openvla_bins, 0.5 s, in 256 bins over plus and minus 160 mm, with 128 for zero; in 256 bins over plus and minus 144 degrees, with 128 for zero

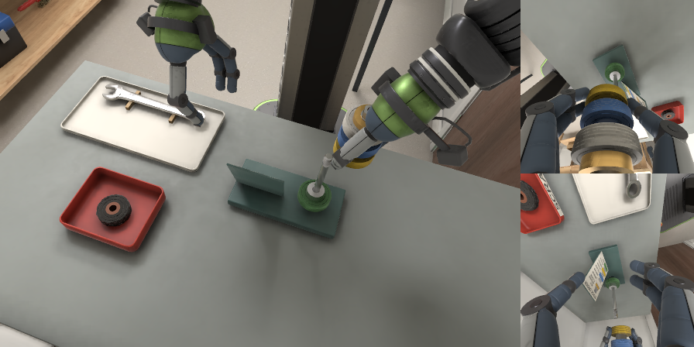R -75 -114 551, 21 63 74, 48 -73 49, 63, tips 0 -41 146, 12 40 146, -12 39 146. L 135 -35 500, -21 34 92, -77 52 -37, 49, tips 0 34 146, 12 -32 146, -12 -33 146. Base. Camera 596, 5 -53 -85

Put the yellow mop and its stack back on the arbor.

128 128 128 128 128 128 129 128 128 128 128 128 128 128 128 128 115 131 136 128 128 128 69 128 128 128 128 128 128 128 128 128 128 128 128
